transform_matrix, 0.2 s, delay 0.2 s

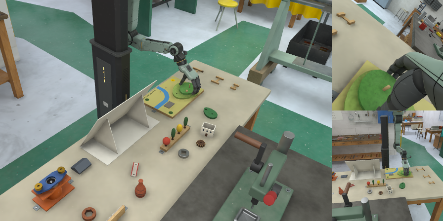R 166 -411 48, 0 3 -100, 6 -100 -3, 103, tips 19 -9 148, 27 113 150, 5 112 150, -16 108 145. Base. Camera -1216 -1277 1121, 63 47 -62, 64 -76 8
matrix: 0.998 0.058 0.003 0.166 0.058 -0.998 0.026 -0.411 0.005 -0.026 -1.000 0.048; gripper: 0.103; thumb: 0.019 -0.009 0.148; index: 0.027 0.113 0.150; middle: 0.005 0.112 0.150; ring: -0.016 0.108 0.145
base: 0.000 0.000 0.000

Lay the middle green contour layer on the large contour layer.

matrix: 0.998 0.058 0.004 0.166 0.058 -0.998 0.030 -0.411 0.005 -0.030 -1.000 0.048; gripper: 0.106; thumb: 0.019 -0.010 0.148; index: 0.027 0.115 0.150; middle: 0.005 0.114 0.150; ring: -0.016 0.110 0.145
base: 0.000 0.000 0.001
